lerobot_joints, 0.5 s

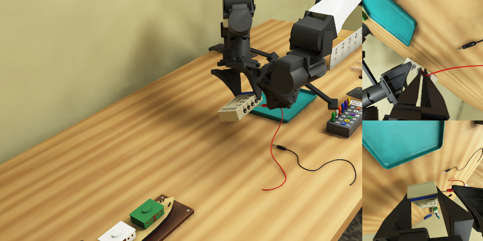R joints 48 37 70 40 93 40, 405 110 80, 40 37 -84, -19 93 32, 60. L joints -2 24 90 64 38 -56, 422 202 93, 5 -78 -62, 84 37 -40, 7. Camera 1193 852 629, -52 -70 -49, -77 63 -8
{"right_j1.pos": 47.7, "right_j2.pos": 36.5, "right_j3.pos": 70.2, "right_j4.pos": 40.0, "right_j5.pos": 92.6, "right_j6.pos": 39.9, "right_grip.pos": 80, "left_j1.pos": -2.0, "left_j2.pos": 23.7, "left_j3.pos": 90.1, "left_j4.pos": 64.0, "left_j5.pos": 38.4, "left_j6.pos": -56.4, "left_grip.pos": 9}

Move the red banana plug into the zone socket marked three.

{"right_j1.pos": 47.7, "right_j2.pos": 36.5, "right_j3.pos": 70.2, "right_j4.pos": 39.8, "right_j5.pos": 92.6, "right_j6.pos": 39.9, "right_grip.pos": 66, "left_j1.pos": -1.1, "left_j2.pos": 23.2, "left_j3.pos": 90.3, "left_j4.pos": 63.1, "left_j5.pos": 38.3, "left_j6.pos": -55.6, "left_grip.pos": 0}
